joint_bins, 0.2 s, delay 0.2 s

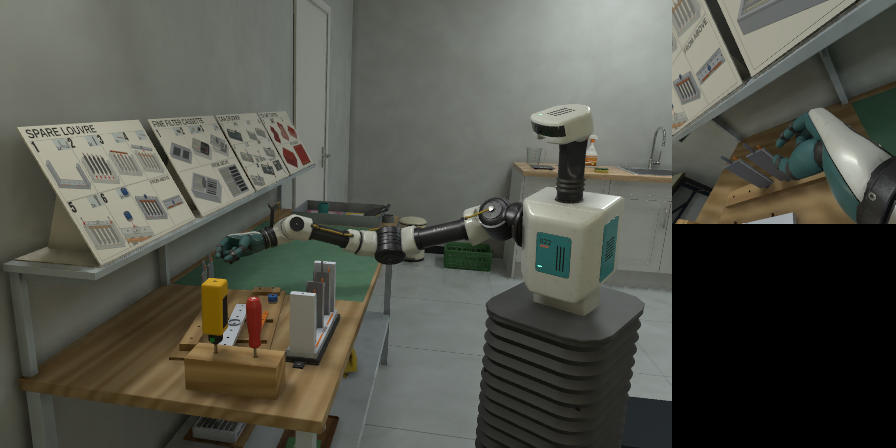R joints 45 60 58 72 -35 53, 620 -701 144, 86 40 -31, 42 -91 0, 4, tips 15 33 124, 21 58 125, 7 45 63, -10 43 56, -22 41 51. Torso joints 224. Base. Camera 1362 501 580, -68 -69 -23, -72 70 2

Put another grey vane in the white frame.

128 128 128 128 128 128 10 128 128 128 128 128 128 128 128 128 128 128 128 128 128 128 128 128 128 128
